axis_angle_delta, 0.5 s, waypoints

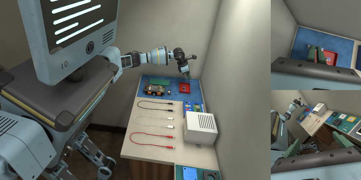R 367 -300 1139, 14 85 -51, 89 -34 -31, 110. L 480 720 870, 48 13 -87, 22 -98 -2, 8. Base. Camera 485 -392 1567, -28 74 -61, 94 35 0

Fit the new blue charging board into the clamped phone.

right position: 0.1 0.0 -0.1; rotation: -0.30 0.95 -0.02 0.1
left position: -16.8 -10.6 2.6; rotation: -0.48 0.00 -0.88 1.8; gripper: 0.0
base: 0.0 0.0 0.0
